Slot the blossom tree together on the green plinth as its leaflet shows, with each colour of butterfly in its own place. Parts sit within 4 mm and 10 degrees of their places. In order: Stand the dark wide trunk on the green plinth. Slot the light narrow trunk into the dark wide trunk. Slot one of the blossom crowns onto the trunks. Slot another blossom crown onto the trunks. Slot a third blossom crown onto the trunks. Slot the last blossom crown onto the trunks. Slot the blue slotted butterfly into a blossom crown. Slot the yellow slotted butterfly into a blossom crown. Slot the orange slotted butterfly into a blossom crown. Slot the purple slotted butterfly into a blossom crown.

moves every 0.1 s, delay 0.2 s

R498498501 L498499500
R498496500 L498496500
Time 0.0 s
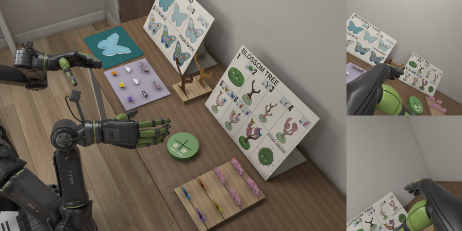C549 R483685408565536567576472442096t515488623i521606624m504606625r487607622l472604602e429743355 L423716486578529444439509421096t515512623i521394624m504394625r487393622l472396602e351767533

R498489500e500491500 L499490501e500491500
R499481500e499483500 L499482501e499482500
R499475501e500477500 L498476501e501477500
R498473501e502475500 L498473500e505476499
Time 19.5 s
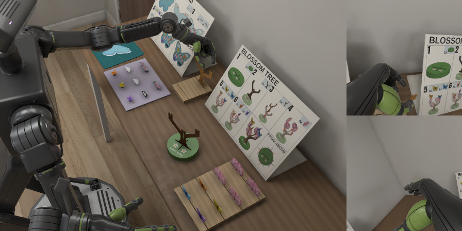C549 R488683337577536553563472427096t515488623i521606624m504606625r487607622l472604602e435746349 L533744531532574441417492445019t515477624i515430625m507457574r490460566l479461559e423728550

hold
hold
L500505498t501496500i500504500
L501510495
L503514492t500496500i500504500
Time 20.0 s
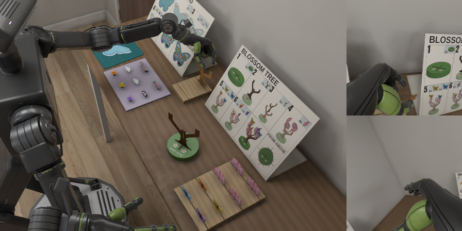C549 R488682337577536553563472427096t515488623i521606624m504606625r487607622l472604602e435746349 L533744531532574441417492445019t515477624i515430625m507457574r490460566l479461559e423729549

L504516491t500497500i500504500
L503515492t500497500i500504500
L502512494t500497500i500504500
L501506497t500497500i500504500
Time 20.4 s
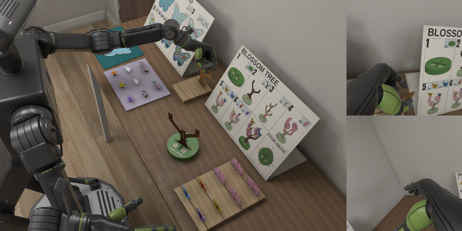C549 R488682337577536553563472427096t515488623i521606624m504606625r487607622l472604602e435746349 L535752526532574441417492445011t515472624i515435625m507457574r490460566l479461559e424731546

Lt500497500i501504500
Lt500497500i501504500
Lt500502500i501504500
Li500504500
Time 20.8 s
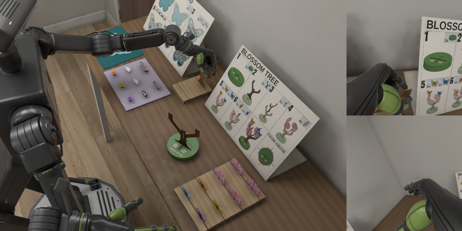C549 R488682337577536553563472427096t515488623i521606624m504606625r487607622l472604602e435746349 L536754526532574441417492445005t515469624i516439625m507457574r490460566l479461559e425732545

Li500504500
Li500505500
Li500505500
hold
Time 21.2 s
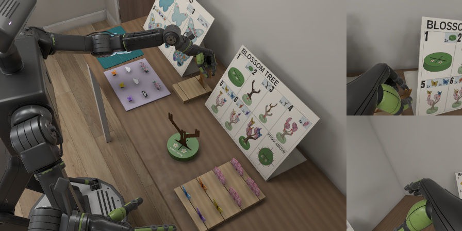C549 R488682337577536553563472427096t515488623i521606624m504606625r487607622l472604602e435746349 L536754526532574441417492445005t515471624i516444626m507457574r490460566l479461559e425732545

Lt500494499i501504498m500500499r500500499
Lt500495501i500502500m499500500r499500500
L499498500r500500501
L499492500t500497501m500500501r500500501
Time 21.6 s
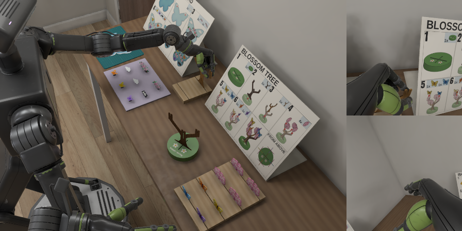C549 R488682337577536553563472427096t515488623i521606624m504606625r487607622l472604602e435746349 L536754526532574441417492445000t515468624i517450625m507457574r490460566l479461559e425732545

L499486501t500494500
L498484501t500493499e503491504
L498485501
L499490501500500500500i501505498m500500499r500500499
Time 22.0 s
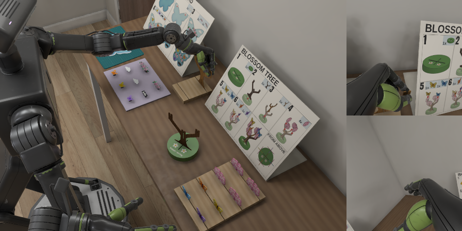C549 R488682337577536553563472427096t515488623i521606624m504606625r487607622l472604602e435746349 L536750526532574441417492445000t515464625i517449626m506457575r490460566l479461559e425730546

Lt501493497i502511496m500500497r500500497l501499498
Lt501492497
Lm500500497r500500497l501499497
Lt501489497i502510497m500500497r500500497
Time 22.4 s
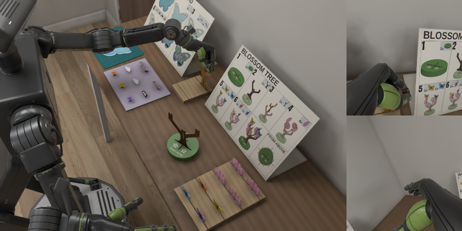C549 R488682337577536553563472427096t515488623i521606624m504606625r487607622l472604602e435746349 L536748526532574441417492445000t515462624i517450625m506457572r490460564l479460557e426729546

Lt501488496i502511496m500500497r500500497l500500498
Li502512495m500500497r500500497l500500498
L498497500502500501500t501487496m500500497r500500497l500500498
L499496500505500502500m500500497l500499498
L500495499507500503500t502487496m500500497r500499497l500499498
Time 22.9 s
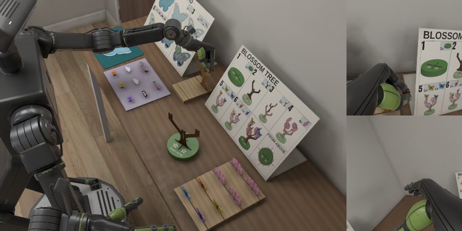C549 R488682337577536553563472427096t515488623i521606624m504606625r487607622l472604602e435746349 L536748526532575441417492445000t515462624i518451625m506457568r490460560l479460555e426728546

L499496499507500504500
L499496499507500503500m500499498l500499498
L499496500507500503500m500499498r500499499
L499496500506500503500
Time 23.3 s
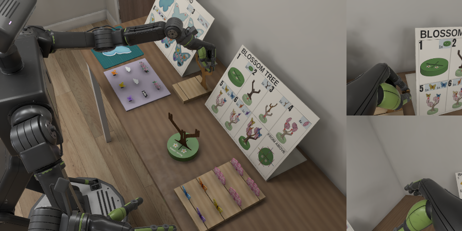C549 R488682337577536553563472427096t515488623i521606624m504606625r487607622l472604602e435746349 L536746525528581449417493444000t516462625i518450625m506456565r490459557l478459552e428725545

L499495500505500503500
L499497500503500502500t502488496m500499499r499499499
hold
hold
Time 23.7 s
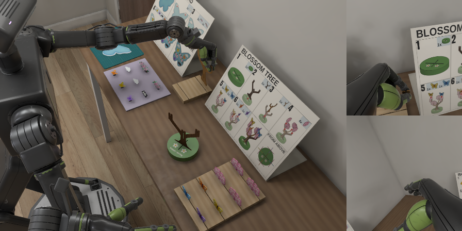C549 R488682337577536553563472427096t515488623i521606624m504606625r487607622l472604602e435746349 L536745525524587456418494444000t515462625i518450625m506455563r490458557l478458551e430722544

hold
L497491497500501500500
L495484492500504500500
L489479480501509500500
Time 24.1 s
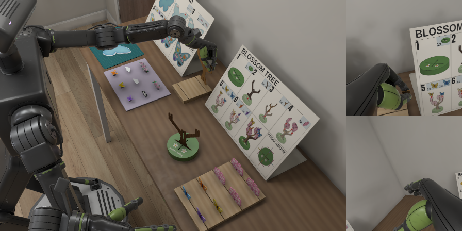C549 R488682337577536553563472427096t515488623i521606624m504606625r487607622l472604602e435746349 L536745525523587456417494444000t515462625i518450625m506455562r490458556l478458551e431721544

L484478469501513500500
L481479460500516500500
L479482456500517500500
L478485455501518500500
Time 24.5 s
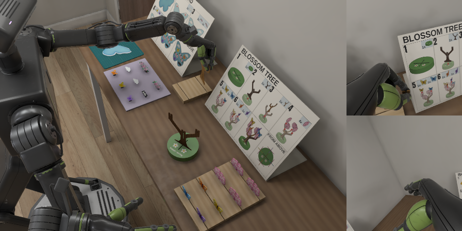C549 R488682337577536553563472427096t515488623i521606624m504606625r487607622l472604602e435746349 L531736514517587454410495457000t515462625i518450625m506455562r490458556l478458551e431720544

L478487454501518501500e505496493
L478488453500518501500
L478487453500518500500t503488496r500499500
L478488454500518500500
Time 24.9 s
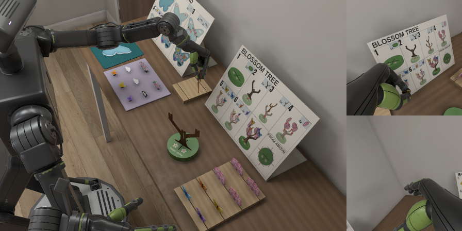C549 R488682337577536553563472427096t515488623i521606624m504606625r487607622l472604602e435746349 L521729491502588452401494486000t515462625i518450625m506455562r490458556l478458551e433719541

L478487454501518500500
L477487454501517500500
L478488454500517500500
L478490454500518501500
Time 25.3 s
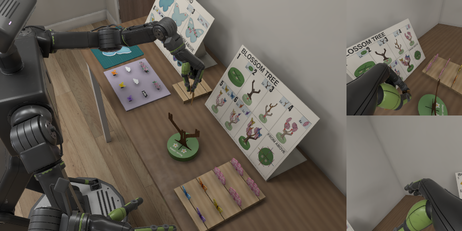C549 R488682337577536553563472427096t515488623i521606624m504606625r487607622l472604602e435746349 L512725472491588454401495509000t516462625i518450625m506455562r490457556l478458551e437718534

L478491454500517501500
L479495457500516500500e508489482
L482501464501514500500e506484490
L488507479500508500500e503489498
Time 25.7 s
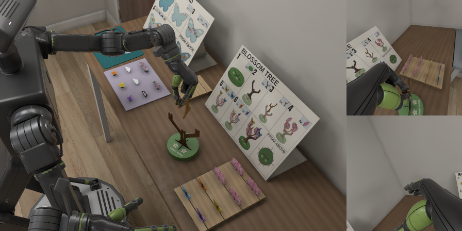C549 R488683337577536553563472427096t515488623i521606624m504606625r487607622l472604602e435746349 L503721451478588458406494535000t516462625i518450625m506455562r490457556l478458551e441714524

L494509492499503500500e500494504
L498507499e500497503
hold
hold
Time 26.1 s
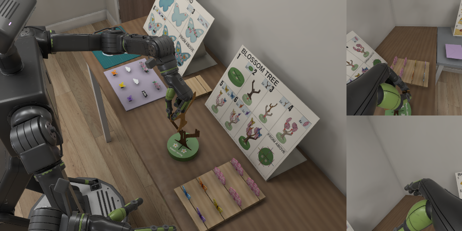C549 R488682337577536553563472427096t515488623i521606624m504606625r487607622l472604602e435746349 L499724443474588461411494545000t516462625i518450625m506455562r490457556l478458551e442711525

hold
L499503499499500499500t504488496
L500508499498500498500
L500513500
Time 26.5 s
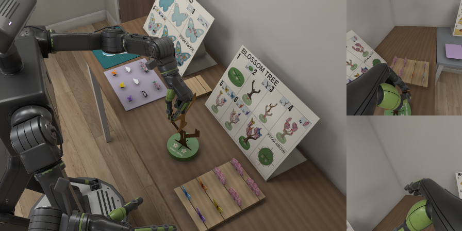C549 R488682337577536553563472427096t515488623i521606624m504606625r487607622l472604602e435746349 L499725443474588461411494545000t516462625i518450625m506455562r490457556l478458551e442711525

L499515501
L499516501
L499515500
L498514500
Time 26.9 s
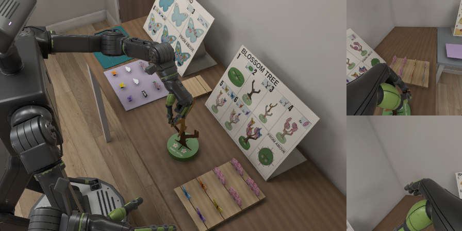C549 R488682337577536553563472427096t515488623i521606624m504606625r487607622l472604602e435746349 L499731442476588460411496545000t517462625i518450625m506455562r490457556l478458551e440716525

L498512501
L499509501
L499505501
L499502500
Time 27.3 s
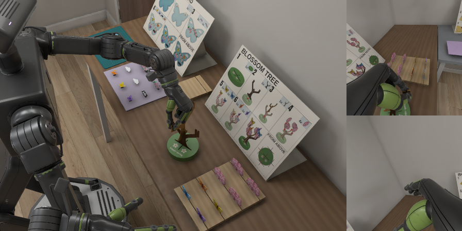C549 R488682337577536553563472427096t515488623i521606624m504606625r487607622l472604602e435746349 L499738442476588460411496545000t517462625i518450625m506455562r490457556l478458551e439719526

hold
hold
hold
L498503501500501499500
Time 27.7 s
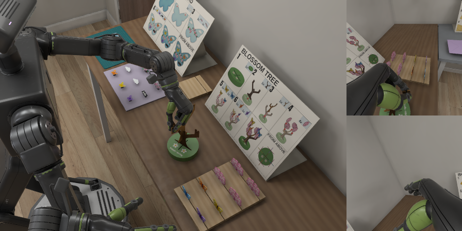C549 R488682337577536553563472427096t515488623i521606624m504606625r487607622l472604602e435746349 L500739442476588460411496545000t517462625i518450625m506455562r490457556l478458551e439720525

L498507501500503499500
L498509500499503499500
L498509500499502499500
L498510501
L499510501
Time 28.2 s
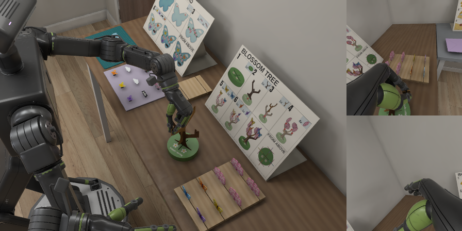C549 R488682337577536553563472427096t515488623i521606624m504606625r487607622l472604602e435746349 L499742442475588460412497548000t517462625i518450625m506455562r490457556l478458551e438723525

L499509501
L499507501
L499505501
L499503501
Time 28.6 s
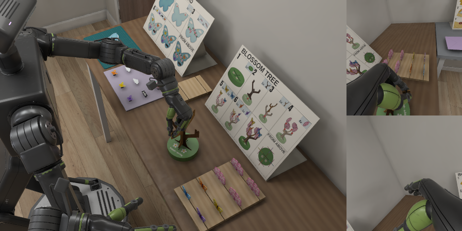C549 R488682337577536553563472427096t515488623i521606624m504606625r487607622l472604602e435746349 L499747442475588460412497548000t517462625i518450625m506455562r490457556l478458551e437725525

L498501501
hold
hold
hold
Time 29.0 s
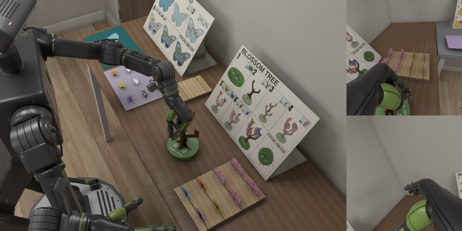C549 R488682337577536553563472427096t515488623i521606624m504606625r487607622l472604602e435746349 L499749442475588460412497548000t517462625i518450625m506455562r490457556l478458551e437726525

L499497501500501500500
L499496501
L499498501500501501500
L499500502
L499501501
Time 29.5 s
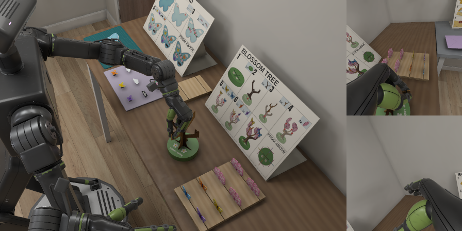C549 R488682337577536553563472427096t515488623i521606624m504606625r487607622l472604602e435746349 L499748443475588460413497549000t517462625i518450625m506455562r490457556l478458551e437725525

L499502501
hold
hold
hold
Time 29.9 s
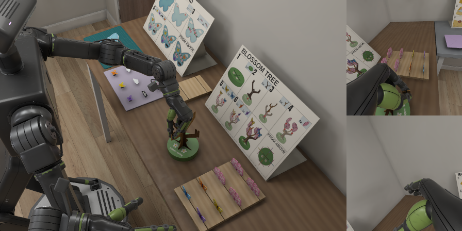C549 R488682337577536553563472427096t515488623i521606624m504606625r487607622l472604602e435746349 L499749443474588461413496549000t517462625i518450625m506455562r490457556l478458551e437725525

hold
L498501501
L498504501500500499500
L498505500
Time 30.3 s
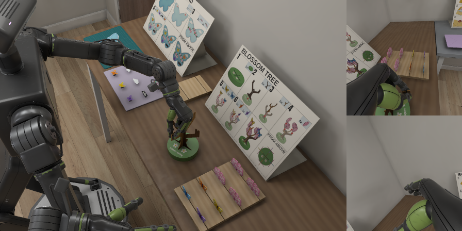C549 R488682337577536553563472427096t515488623i521606624m504606625r487607622l472604602e435746349 L499749443474588461413496549000t517462625i518450625m506455562r490457556l478458551e437726525

L498503500
L498501500
hold
L499499501
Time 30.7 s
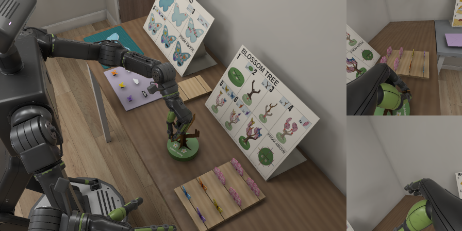C549 R488682337577536553563472427096t515488623i521606624m504606625r487607622l472604602e435746349 L499752443474588461413497549000t517462625i518450625m506455562r490457556l478458551e437727525

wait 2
Ri499500500m500493500r500499500
Ri497500500m500467494r500480501l501492504
Ri495500500m501444473r501448487l503463506
Ri495500500m502449457r502437457l507439486
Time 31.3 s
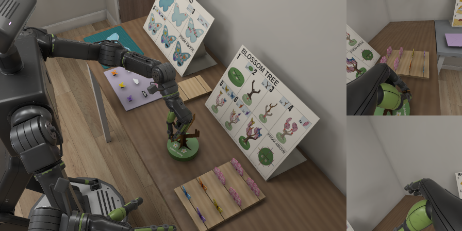C549 R488682337577536553563472427096t515488623i521606624m504602625r487606622l472604602e435746349 L499751443474588461413497549000t517462625i518450625m506455562r490457556l478458551e437727525

Rm501472460r502458447l506446460
Rm501492478r502486460l505473456
Rm501497492r501499487l501496474
Rm501499495r500500498l500500491
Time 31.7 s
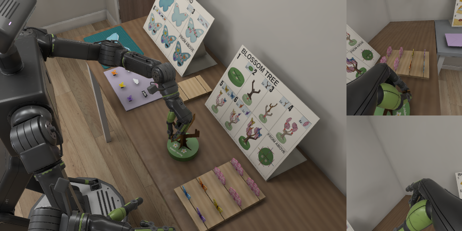C549 R488682337577536553563472427072t515488623i515605624m506544582r489540576l479539579e435746349 L499751443474588461413497549000t517462625i518450625m506455562r490457556l478458551e437727525

Rm500500496r500500498
Rr500500498l500500498
Rr500500498l500500498
Rr500500498
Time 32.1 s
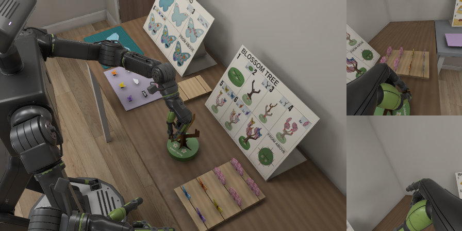C549 R488682337577536553563472427072t515488623i515605624m506543575r490540568l479538563e435746349 L499751443474588461413497549000t517462625i518450625m506455562r490457556l478458551e437727525

Rl500500498
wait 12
R504497507496499501500t500511502i500483502 Lt501494498i500506498
R510497514492497502500 Lt499500500i500501500
R518500524487495504500t500513501i500485501 Lt500502500i500498500
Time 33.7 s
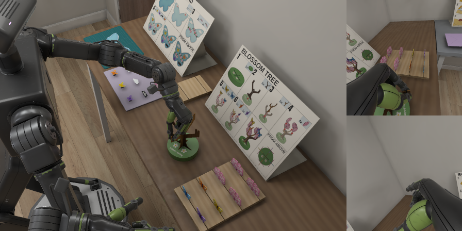C549 R488682337577536553563472428071t515488623i515605624m506544574r490540566l478538560e435746348 L499751443475588461413497549000t517462625i518450625m506455562r490457556l478458551e437727525

R525506532482494505500t500510500i500490500 L499498501t500504500i500496500
R528516535479493506500t500509500i500489500 L501491504t500510499i499486499m500501503r500501502l500501501
R527526534478491506500t500510500i500489500 L502481508t499523499i498474499m500501506r500500504l501503503
R525531532478491506500t500509500i500489500 L500470517t499518499i498473498r500502506l501502505
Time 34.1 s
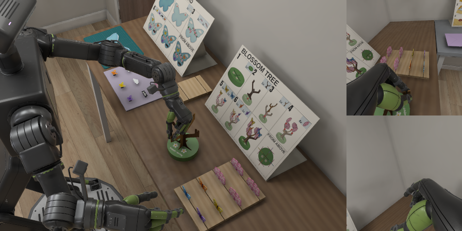C549 R499687350568556547572460444043t515505625i515582626m506544574r490540566l478538560e434744346 L500750443474588461413497549001t516467625i518447626m506455563r490457557l478459551e437726525

R524533532479492506500t500509500i500494500 L496464525t499510500i498484500m500500504r500501503l500501503
R524534532478492506500t500509500i500495500 L490466536i499495501m500500505r500500502l500500502e495485528
R523534532478492505500t500509500 L484474545m500501505r500500502l500500502
R524534532479492505500t500500499i500495499 L481480550t500499500m500501504
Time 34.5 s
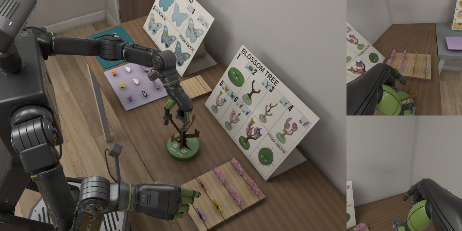C549 R509701362558574536581453465028t515515625i515573626m506543574r490540566l478538560e430746345 L499738451475588460413497549030t515484624i516422625m506456569r490459562l478461555e436720533

R524534531479492506500t500504498i500491498m500500498r500500499l501501498 L480484550r500500502
R524534531479492506500t500503499i500497499m501500500r500501500l500501499 L480487550m500500501r500500502l501500502
R524535531479492506500t500509499i500495499m500500499r500500499l500501499 L480488550
R525535532478491506500t501511499i501493499m500500497r500500497l500500497 L480488551
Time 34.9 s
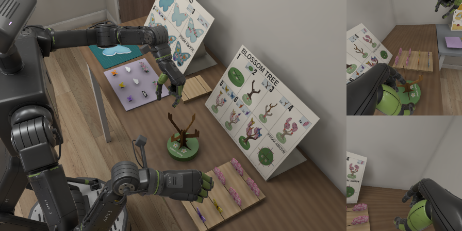C549 R520717375546587515589454492019t515520624i515566625m506543573r490540565l479539559e431741342 L491730473475588460413498549029t515483624i515423626m506457574r490459564l478461557e428719549

R525535531478491505500t500511498i501491498r500500497l501500497e525485505 L480488552r500501501l500500501
R524535531479492505500t499496501i499507501m500500502r500500502l500500501e529495516 L480489552
R524536532479492506500m500500502r500500502l500500502e532503525 L479490551
R525535533479492506500m500500502r500500502 L480493549
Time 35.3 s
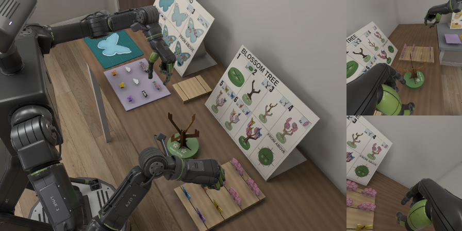C549 R531734387537592491592465518004t516532622i516559623m506543570r490540563l479539557e442735344 L483725495475588460413498549029t515483624i515423626m506457574r490459566l479461559e416718563

R525535533479492505500t500497501m500500501r500500501l500500501 L482495546
R524533531480492505500 L486495536
R521531526482493504500 L491496523
R515526515488496502500 L495497511
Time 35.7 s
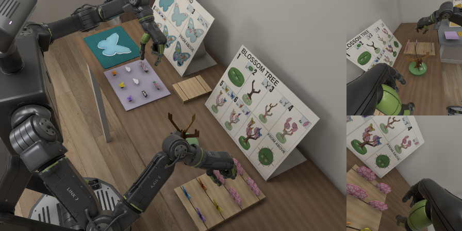C549 R541751400531588465591483538018t514523624i515570625m506543573r490540566l478539559e455738359 L475722516475588460413498549029t515483624i515423626m506457574r490460566l479461559e405717571

R509519503495498501500
R503508498
R500502499
hold
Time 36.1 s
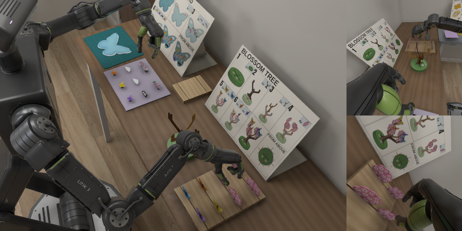C549 R547761405530583454589493545018t515523625i515570625m506543574r490540566l478539559e458740365 L474721520475588460413497549029t515483624i515423626m506457574r490460566l479461559e404717572

hold
R499502496t500507499i500496500
R499506492501502500500
R499510489t500506500i500496500
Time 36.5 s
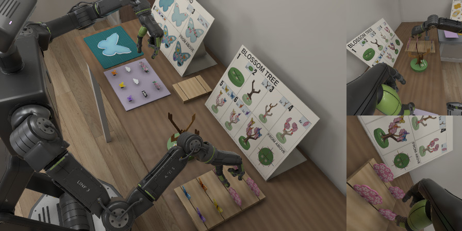C549 R547762405530584454589493546018t515523625i515570625m506543574r490540566l478539559e458740365 L474721520475588460413497549029t515483624i515423626m506457574r490460566l479461559e404717572

R500513489t500504500i500496500
R501512492500501500500i500496500
R501510495t500504500i500496500
R500506498t500504500i500495500
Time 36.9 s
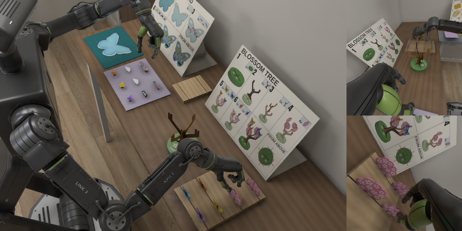C549 R548767400529584454590492544008t515531624i515566625m506543574r490540566l478539559e455741363 L474721520475588460413497549029t515483624i515423626m506457574r490460566l479461559e404717572

Rt500504500
Rt500504500i500495500
R499498500t500504500i500495500
Rt500504500i501495500
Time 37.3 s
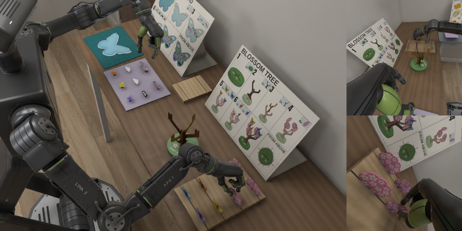C549 R548770400529584454590493543001t515535624i515560625m506543574r490540566l478539559e455742363 L474721520475588460413497549029t515483624i515423626m506457574r490460566l479461559e404717572

Rt500504500i501495500
Rt500504500i501495500
Rt500502500
Rt501504498i501495498m500500499r500500499l501500499
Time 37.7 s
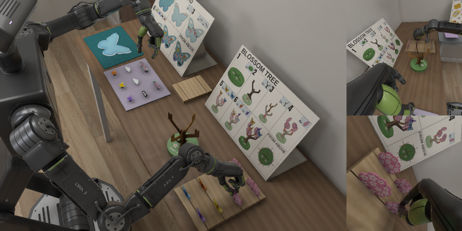C549 R548770399529584454590493543000t515539624i516555626m506543574r490540566l478539559e455742363 L474721520475588460413497549029t515483624i515423626m506457574r490460566l479461559e404717572

R499498500t501507497i501493497m500500497r500500497l501500497
R499493500i501494497
R499487500t501509498i501493498m500500497r500500497
R499485500m500500497r500500497l500500498
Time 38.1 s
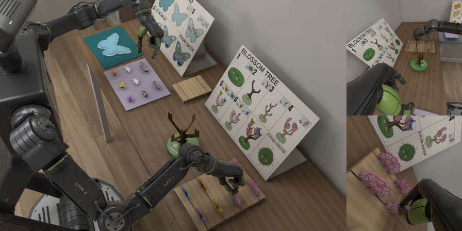C549 R548769400529584454590493543000t515540624i517553625m506543572r490540564l479539558e455741363 L474721520475588460413497549029t515483624i515423626m506457574r490460566l479461559e404717572

R499486500i501492498m500500497l500500498
R499491500t501507498m500500497r500500497l500501498
R499496500
Rm500500497r500501498l500501498
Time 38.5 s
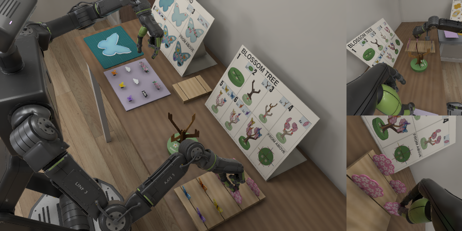C549 R548764399529584454590492543000t515541624i517554626m506543568r490540561l479540555e456740362 L474721520475588460413497549029t515483624i515423626m506457574r490460566l479461559e404717572

hold
R498497500
R498491501m500501499r499501499l500501499
R497482504500499499500
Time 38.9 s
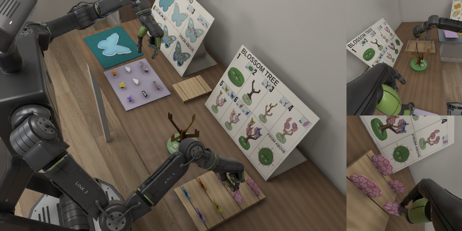C549 R548763400529584454590493543000t515541625i517554626m507543565r490541559l478541553e456740362 L474721520475588460413497549029t515483624i515423626m506457574r490460566l479461559e404717572

R493472510500497499500
R489464517501495500500
R486460523501494499500
R483461529501493499500
